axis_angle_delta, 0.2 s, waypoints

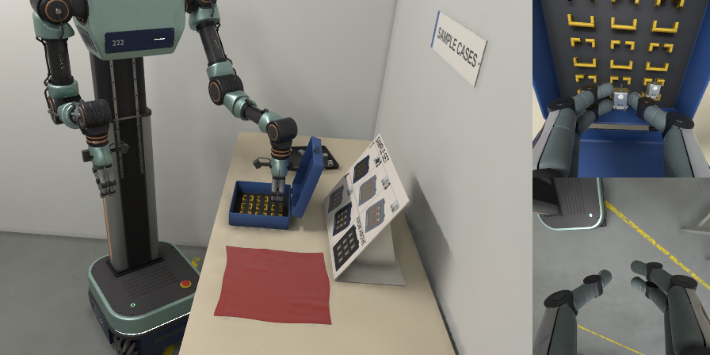R 355 -236 127, 0 0 -100, 100 1 0, 23, tips 0 -21 145, 12 20 147, -12 20 147. L 556 253 56, -1 1 -100, -78 62 1, 17, tips 0 17 146, 12 -17 147, -12 -17 147. Base. Camera 1598 -595 845, -70 54 -47, 58 81 5

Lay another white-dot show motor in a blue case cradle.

right position: 0.0 0.0 0.0; rotation: -0.45 -0.89 -0.01 0.1; gripper: 2.3; thumb: 0.0 0.0 0.0; index: 0.0 0.0 0.0; middle: 0.0 0.0 0.0
left position: 0.1 0.0 -0.9; rotation: -0.02 -0.96 0.26 0.3; gripper: 0.2; thumb: 0.0 -0.7 -0.2; index: 0.0 0.4 -0.2; middle: 0.0 0.5 -0.1
base: 0.0 0.0 0.0
